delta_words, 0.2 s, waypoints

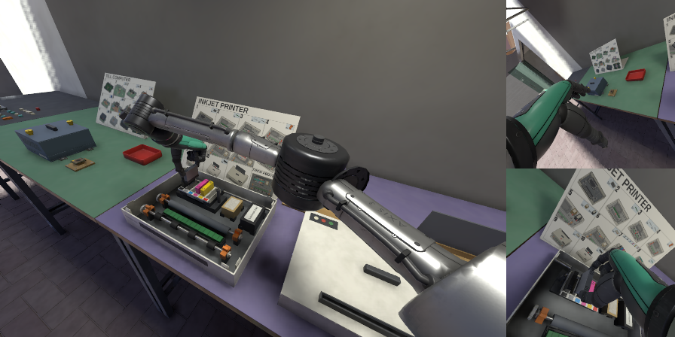R -175 318 462, -1 100 2, 47 -1 88, 29, tips 16 16 124, 16 76 126, 6 45 63, -10 43 56, -22 42 51. L -519 65 205, -12 94 32, 32 34 -89, 96, tips 15 12 123, 21 -106 124, 4 -106 125, -13 -107 122, -28 -104 102. Base. Camera 439, 3 56 83, 100 -6 0

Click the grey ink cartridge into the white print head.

R down 4 ccw 1 tipright 1 close 15t501520496i502480496m500500500r500500500l501499501 L right 0 B500500500
